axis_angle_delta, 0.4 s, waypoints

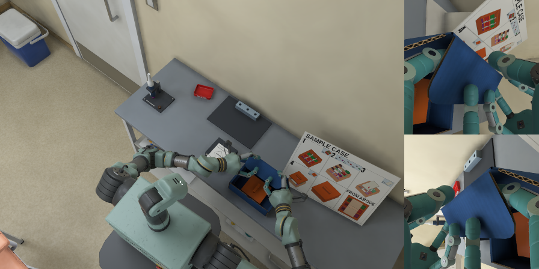R 499 -220 209, 79 52 -32, -36 -1 -93, 40, tips 0 -29 147, 26 13 147, -22 15 146. L 509 -103 209, 71 -63 -31, 35 -7 93, 41, tips 0 29 147, 26 -13 147, -24 -15 146. Base. Camera -121 -249 1533, 40 27 -87, 57 -82 1

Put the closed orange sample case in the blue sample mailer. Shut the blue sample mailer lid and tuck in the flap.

right position: 0.4 -0.5 1.5; rotation: 0.27 0.96 0.00 22.6; gripper: 4.2; thumb: 0.0 0.1 0.0; index: -0.2 0.1 -0.1; middle: -0.3 0.5 0.1
left position: 0.4 0.2 1.7; rotation: -0.13 0.99 -0.05 22.4; gripper: 4.1; thumb: 0.0 0.0 0.0; index: -0.2 0.0 0.0; middle: 0.1 -0.2 0.0
base: 0.0 0.0 0.0
